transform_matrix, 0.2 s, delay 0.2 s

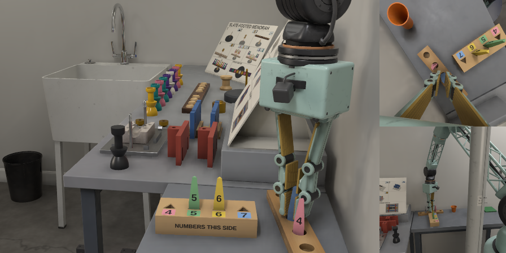R 749 331 48, 0 0 -100, -78 63 0, 15. Camera 664 -353 375, -13 95 -28, 99 14 1
matrix: -0.628 -0.778 -0.001 0.749 -0.778 0.628 0.000 0.331 0.001 0.001 -1.000 0.048; gripper: 0.015

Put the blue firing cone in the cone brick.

matrix: -0.628 -0.778 -0.001 0.749 -0.778 0.628 0.000 0.331 0.001 0.001 -1.000 0.055; gripper: 0.000
